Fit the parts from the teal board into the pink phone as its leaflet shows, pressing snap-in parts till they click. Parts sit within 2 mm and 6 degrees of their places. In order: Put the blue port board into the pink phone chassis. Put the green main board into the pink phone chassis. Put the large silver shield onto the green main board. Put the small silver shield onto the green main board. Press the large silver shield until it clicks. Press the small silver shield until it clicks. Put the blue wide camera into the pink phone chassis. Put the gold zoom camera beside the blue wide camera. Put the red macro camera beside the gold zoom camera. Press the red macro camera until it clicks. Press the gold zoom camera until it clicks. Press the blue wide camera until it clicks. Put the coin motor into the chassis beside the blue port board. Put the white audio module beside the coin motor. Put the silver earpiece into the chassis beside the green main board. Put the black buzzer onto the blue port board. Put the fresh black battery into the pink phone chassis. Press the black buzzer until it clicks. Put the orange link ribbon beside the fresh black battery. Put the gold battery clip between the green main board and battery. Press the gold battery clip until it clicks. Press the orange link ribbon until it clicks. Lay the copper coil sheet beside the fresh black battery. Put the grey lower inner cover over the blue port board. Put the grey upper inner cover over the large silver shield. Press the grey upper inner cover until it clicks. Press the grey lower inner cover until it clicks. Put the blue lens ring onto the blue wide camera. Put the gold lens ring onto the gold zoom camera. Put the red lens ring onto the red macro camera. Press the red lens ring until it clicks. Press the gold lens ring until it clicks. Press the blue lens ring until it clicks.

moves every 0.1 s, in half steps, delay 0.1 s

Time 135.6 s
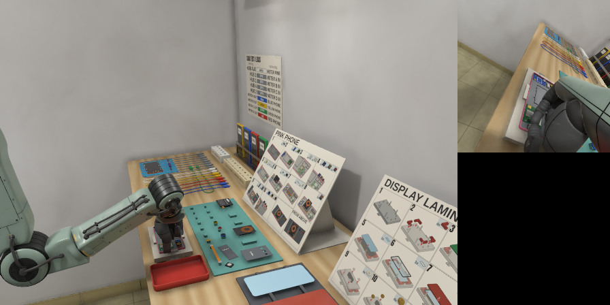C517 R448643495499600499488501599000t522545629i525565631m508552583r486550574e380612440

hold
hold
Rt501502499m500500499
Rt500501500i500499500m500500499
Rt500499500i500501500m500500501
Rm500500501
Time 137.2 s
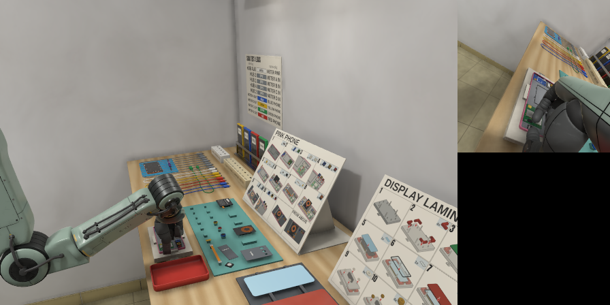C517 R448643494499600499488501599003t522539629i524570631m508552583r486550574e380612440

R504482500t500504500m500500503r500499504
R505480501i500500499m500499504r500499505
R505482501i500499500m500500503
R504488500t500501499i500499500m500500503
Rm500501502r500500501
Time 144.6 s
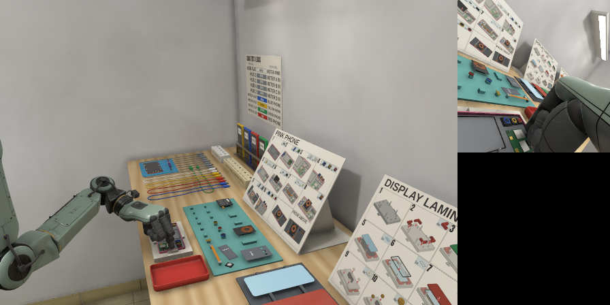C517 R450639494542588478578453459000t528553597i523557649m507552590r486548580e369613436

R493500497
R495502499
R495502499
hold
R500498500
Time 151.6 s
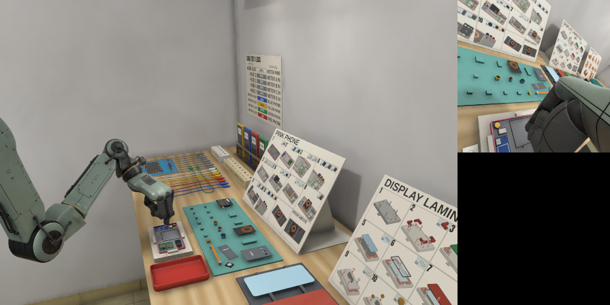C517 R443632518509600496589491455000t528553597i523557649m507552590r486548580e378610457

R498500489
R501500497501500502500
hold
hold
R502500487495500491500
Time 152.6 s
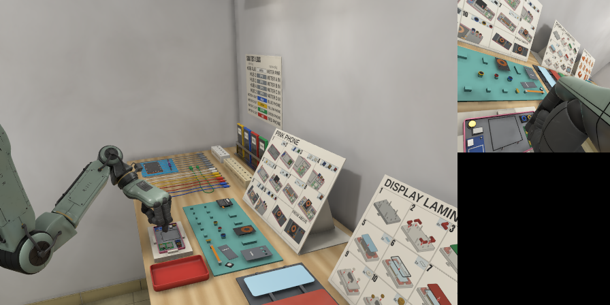C517 R444633507517598491587481455000t528553597i523557649m507552590r486548580e373612447

R503510459486500473500
R503512463489500478500
R502516473491500482500
R501520483492500486500
R500518493495500491500
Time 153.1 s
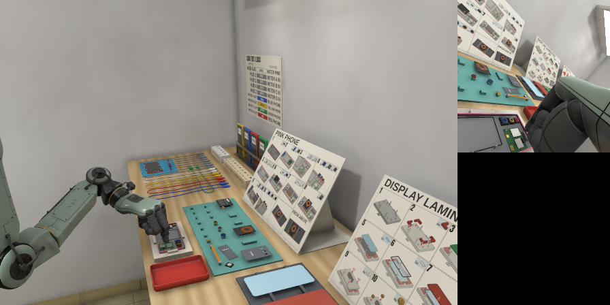C517 R446636496539590481580457459000t528553597i523557649m507552590r486548580e369613436

R501514497
R500510500500502500500
R500506500
hold
hold
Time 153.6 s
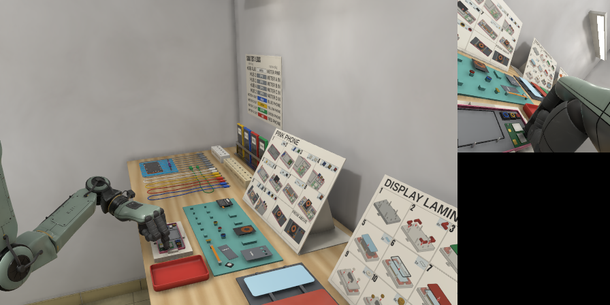C517 R446639495542588478578453459000t528553597i523557649m507552590r486548580e368613435

R502500499
R502500496
hold
R501500497
hold
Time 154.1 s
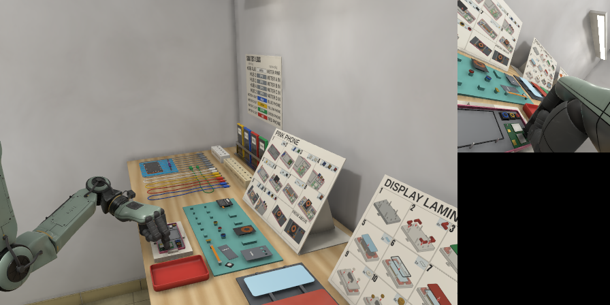C517 R447639494542588478578453459000t528553597i523557649m507552590r486548580e368613435

hold
R500494500
R499488498
R500490500
hold
hold
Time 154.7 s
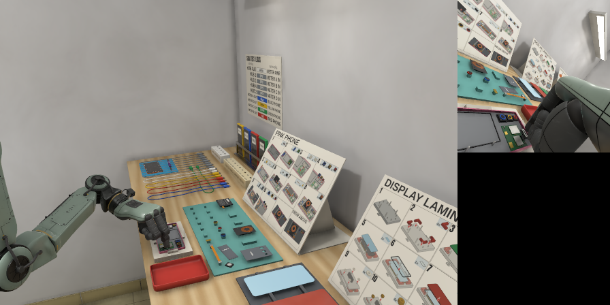C517 R447638494542588478578453459000t528553597i523557649m507552590r486548580e368613435

hold
R500494500504500507500
R501488497509500515500
R502484496512498523500
R502482496513498525500
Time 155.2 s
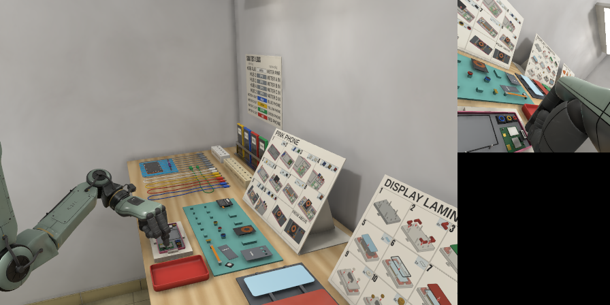C517 R447636494535592482582461457000t528553597i523557649m507552590r486548580e368613435

R499482494514500527500
R497484490514502527500
R496490489512500523500
R496496489511500522500
R496498489509500518500
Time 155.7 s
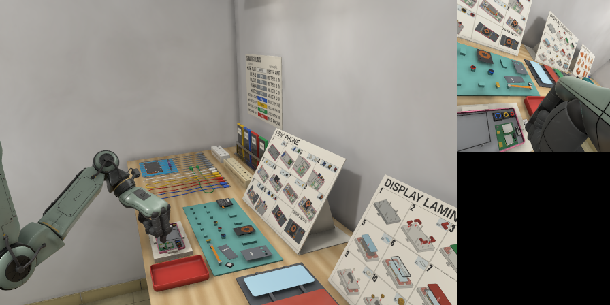C517 R445633492511599495588488454000t528553597i523557649m507552590r486548580e369613437

R497498490505500513500
R499500494502500508500
hold
hold
Ri500501500
Rt499500509i498510503
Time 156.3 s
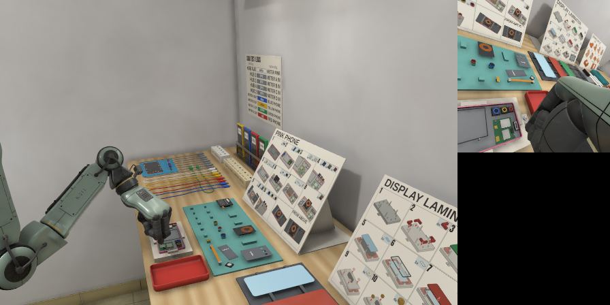C517 R444633491502600499589497454000t528553597i523557649m507552590r486548580e370613437

Rt497491533i496533505
Rt494464550i496550503
Rt494443540i498556497
Rt496446517i500540495
Rt498469501
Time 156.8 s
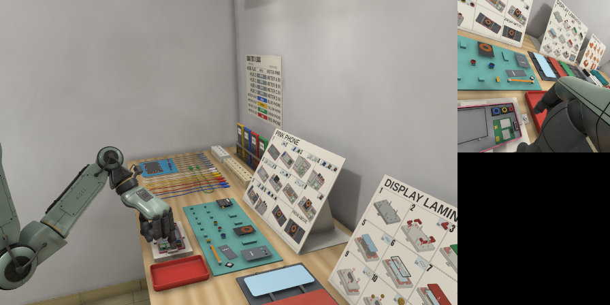C517 R444633491502600499589497454055t521508650i519612652m507552590r486548580e370613437

Rt499487497
hold
Rt500502501i500498501
R506496499500496500500t500506501i500494501
R514492496500488500500t500509501i500491501
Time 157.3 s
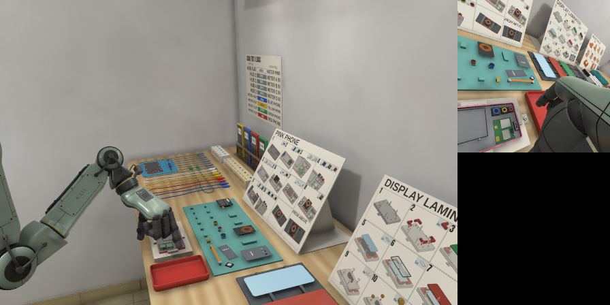C517 R444633491502600499589497455079t520489648i520621650m507552590r486548580e370613437

R521492492500482500500t500510500i500490500
R527494491500480500500t500510500i500490500
R532496490502478499500t500511500i500490500
R533498489502478499500t500510500i500490496
R532498488500476500500t500510496i500490490
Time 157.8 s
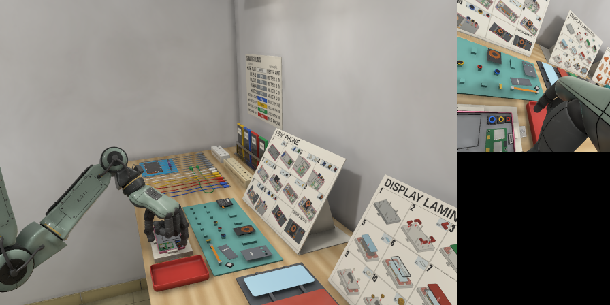C517 R451631488502600499596498472054t520506649i520604650m507552590r486548580e369613436

R531498489499476498500t501510488i501491485
R532500490501476497500t501510484i502492485
R533500489502476499500t502508484i502492490
R535498488500476500500t501508491i501491496
R533498489499476498500t501509496i501490499
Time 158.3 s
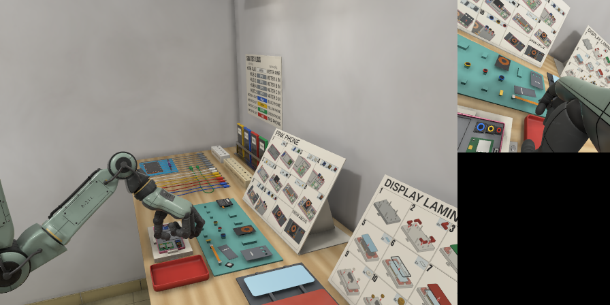C517 R461631485502600500600498495029t522522631i522588631m507552590r486548580e368613435

R533500489501476497500t500510499i501490500
R533500489502476499500i501495500
R533500489502476499500t500505500i501495500
R533500489499478498500t500506500
R533500489499478498500t500497500r500500499
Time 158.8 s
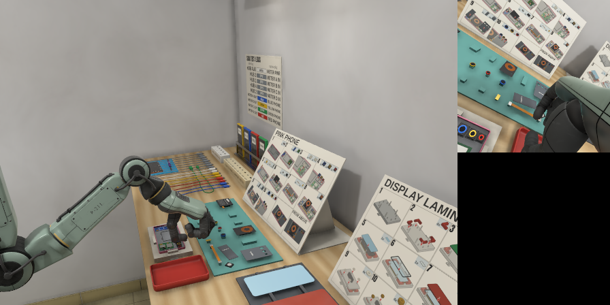C517 R470631483502600501598498518011t522534629i524576631m507552589r486548580e371613437

R533500489500476500500t500498499i500497499m500500497r500500497
R533500489502476499500t500499500i500499500m501500500r501500500
R533502489502476499500t500504500m500500501r500500501
R533502489500476500500t500504500
R533504489500476500500t500501500
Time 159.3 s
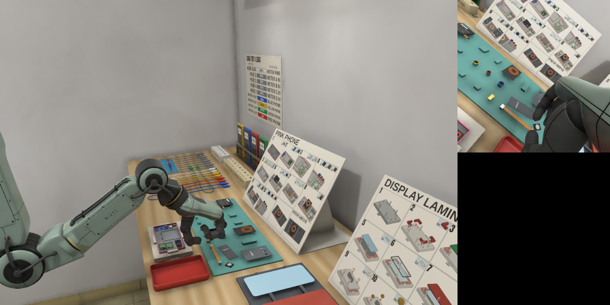C517 R479631480502600501591497541009t522535629i524574631m508552589r487548580e378612439

R533506489500476500500t500501499i500498499m500500498r500500497
R532510490500476500500t500502500i500501500m500501500r501500500
R532512490499478498500t500501500i500499500m500500499r500500499
R530514491501478497500t500501500i500501500m500500501r500500501
R528516492502476499500t500501500m500500501r500500501
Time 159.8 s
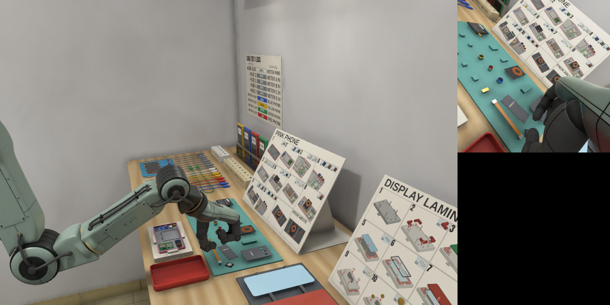C517 R488634477502600501580497561007t522537628i524574630m508553588r487549579e387611439

R525520492500476500500
R519524493500478500500
R514526496500478500500
R510526497500482500500
R506522499500484500500
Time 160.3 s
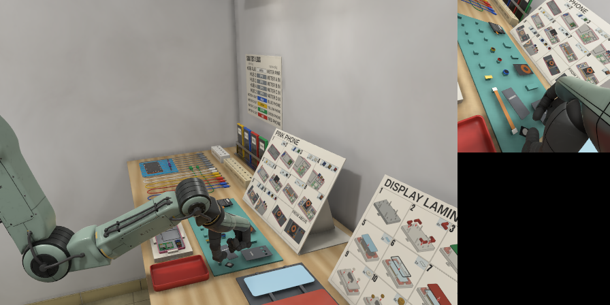C517 R494640475502600502564497577006t522538628i524574630m508553589r487548580e395609439

R503518501500486500500
R502514499500490500500
hold
R500502500
hold
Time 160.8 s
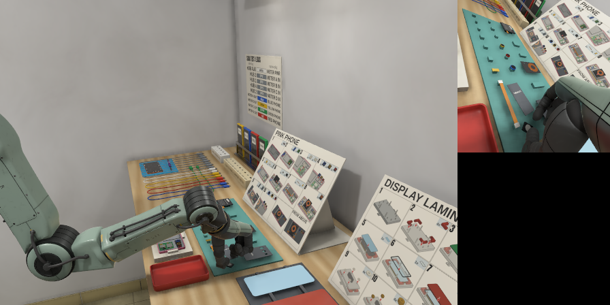C517 R495644475502600502557497582006t522538628i524574630m508553589r487548580e398608438

hold
R498506501
R497514499500502500500
R499518498
R500514500
R500508500
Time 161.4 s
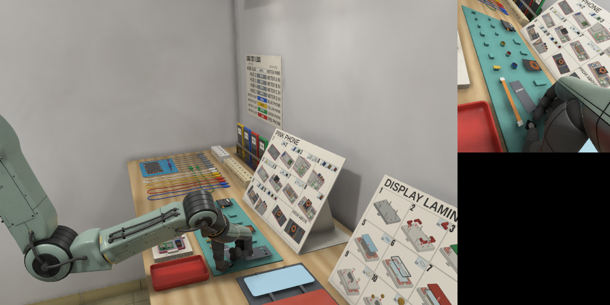C517 R495647475502600502558497582006t522538628i524574630m508553589r487548580e397609438

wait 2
Rt500501500i500499500
Rt500504500i500496500
hold
Rt500504500i500495500
Rt500498500i500500501
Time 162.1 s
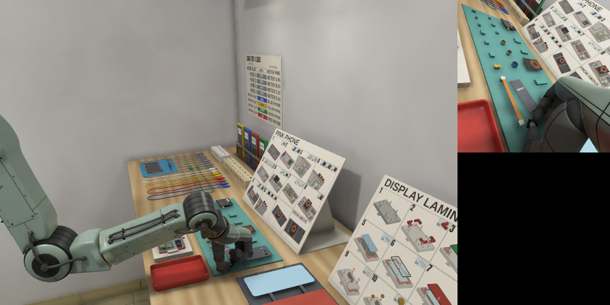C517 R495647475502600502558497582002t522541628i524572630m508553589r487548580e397609438

Rt500500499i500498499m500500499r500500498
R500500500m500500496r500500497
R500496500t500502500i500497499r500500496
R500490500m500500496r500500497
R500484500t500503499i500498499m500500497r500501497
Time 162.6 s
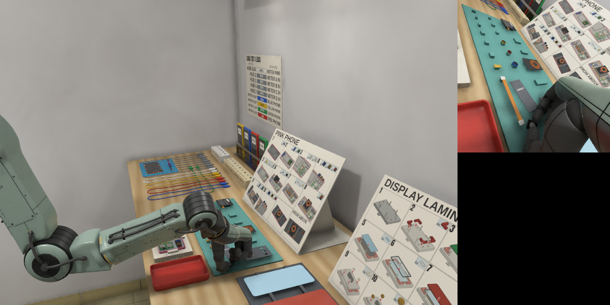C517 R495647475502600502558497582002t522540628i524570630m508553586r487549577e397609438

R500482500
R500488500m500500498r500501498
hold
hold
R496488505500504500500
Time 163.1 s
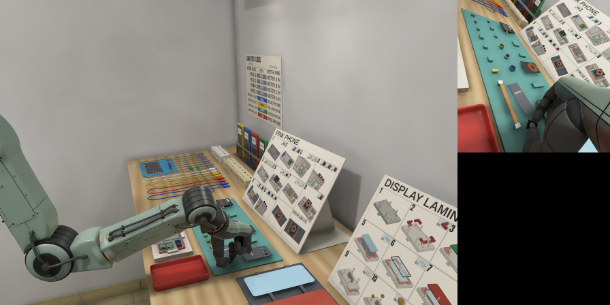C517 R494644475502600502558497582002t522541629i524570631m508553582r487550573e397608438

R489476509500508500500
R476472522502512499500
R461474535502516499500
R445482549500520500500
R435490560500524500500
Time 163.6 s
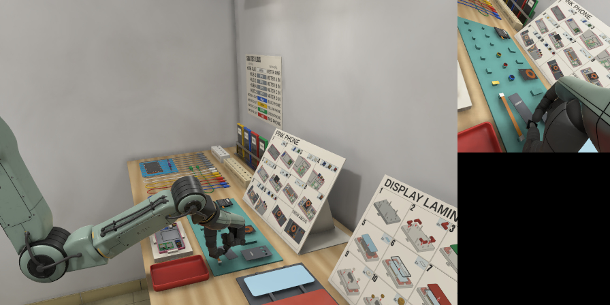C517 R489638480502600503565496576002t522541629i524570631m508553582r487550573e392610439

R430494565502526499500
R428498566502526499500
R427500565502526499500
R429500564502526499500
R432500562502524499500
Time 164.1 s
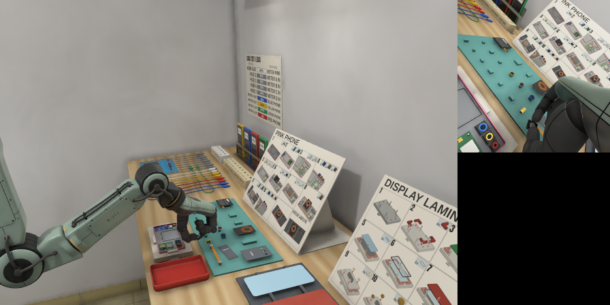C517 R470637498504600502582496557002t522541629i524570631m508553582r487550573e375612439

R435500560502522499500
R435502560503522501500
R435502560503524501500
R439504558502522499500
R443506553500520500500
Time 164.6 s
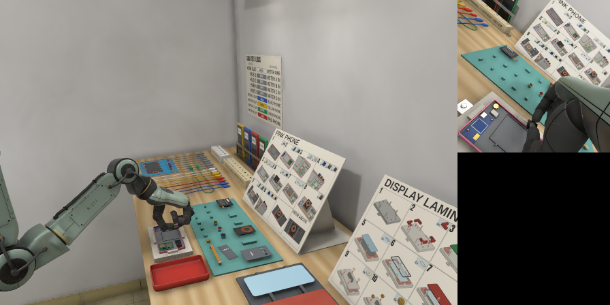C517 R452637514506600502593494537002t522541629i524570631m508553582r487550573e369613437

R451512546501518502500
R460518538501516502500
R472522526500512500500
R485520514500506500500
R495516503501502502500
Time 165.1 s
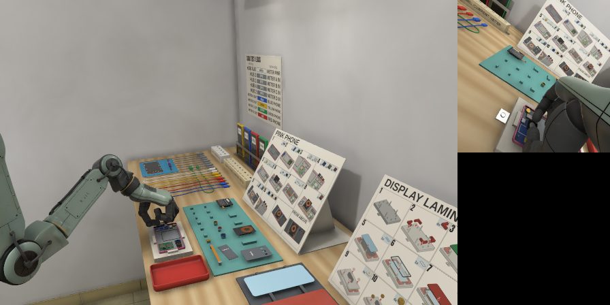C517 R439641526507600502598492521002t522541629i524570631m508553582r487550573e371612441

R500510500
R500502500
hold
hold
R502502499499502503500
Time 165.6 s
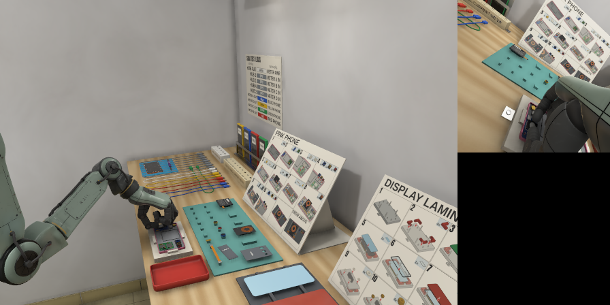C517 R438643527507600502598493520002t522541629i524570631m508553582r487550573e371612440

R504502500500502504500
R503502501500500504500
R500504500i500499500
Rt500501500
Rt500499500i500501500
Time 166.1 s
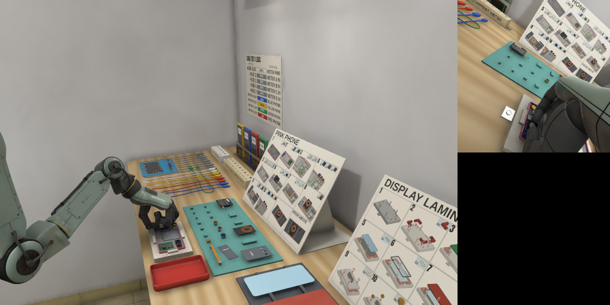C517 R439644527504600502598496519002t522541629i524571631m508553582r487550573e371612441

hold
Rt500498500i500502500
hold
hold
R500496500
R500490500
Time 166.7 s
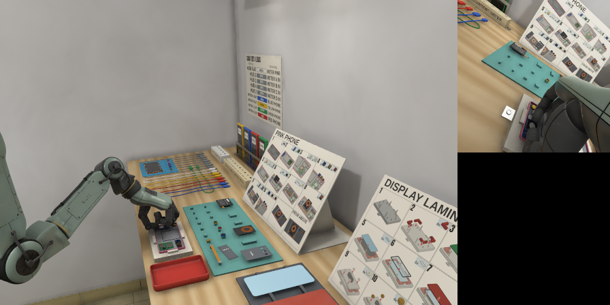C517 R439644527504600502598496519005t522539629i524572631m508553582r487550573e371612441

R501484497t500501500i499501500m500500502r500499502
R501482495m500500505r500499504
R501482495i500501500m500499504r500499505
R501482495m500499504
R501488497m500500503r500500503
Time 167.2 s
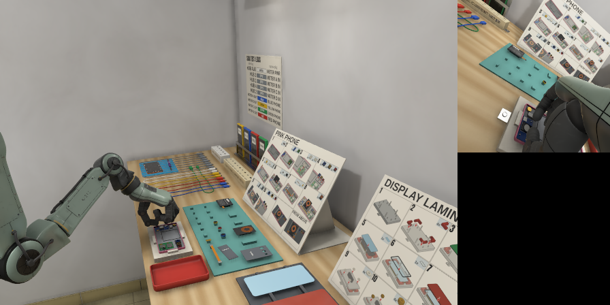C517 R439640526504600502598496519004t522540629i524574631m508552586r487549577e372612442

hold
hold
hold
R510496508t500496500i499503500
R521492520500498500500t500493501i499506500
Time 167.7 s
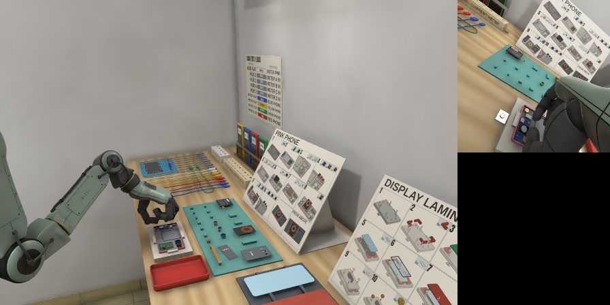C517 R439638525504600502598496519004t522540629i524574631m508552589r487549580e372612442

R536494532t501490501i499509500
R545496541500498500500t501489500i499510499
R554496552500496500500t500489500i499510500
R564498560500496500500i499507500
R570498566500496500500
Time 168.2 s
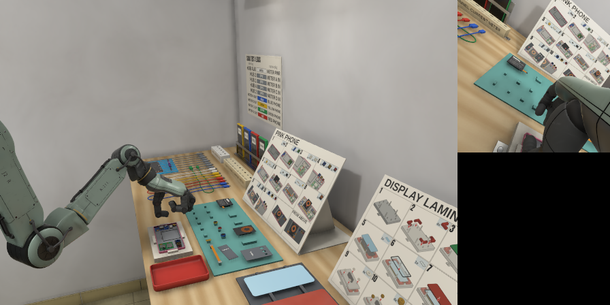C517 R451637537503600501598496522027t522524629i522588631m508552589r487549580e379611453

R573498568500496500500
R573498568502496499500
R573498568502496499500
R571500567502496499500
R569500564501496497500
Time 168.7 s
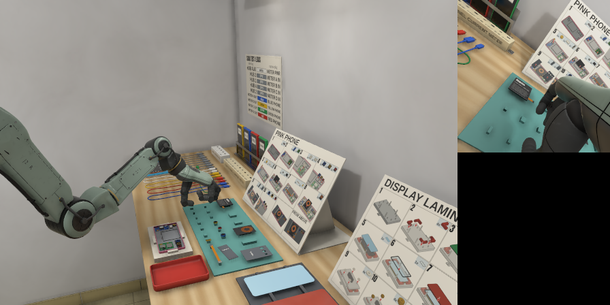C517 R471637555502600501597498526030t522522630i522590631m508552589r487549580e393603472

R563502558501496497500
R554504552502496499500
R545508543
R536512532502498499500
R522516522
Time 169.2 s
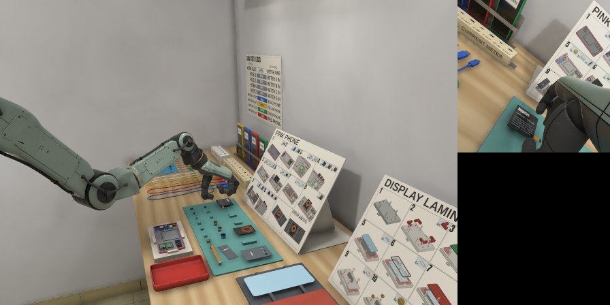C517 R487638570502600500596498529030t522522630i522590631m508552589r487549580e406591487

R512516512502498499500
R503510505
hold
hold
hold
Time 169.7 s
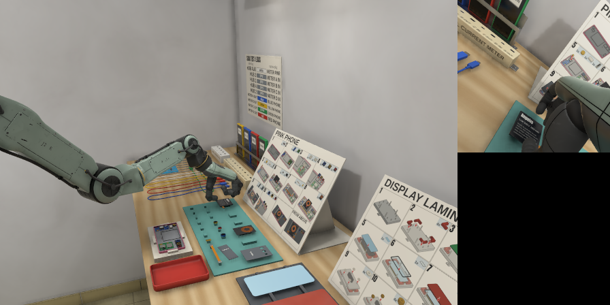C517 R489641572502600501595498530030t522522630i522590631m508552589r487549580e409587490

R501508497
R501516497
R500518500
R500512500
R500506500
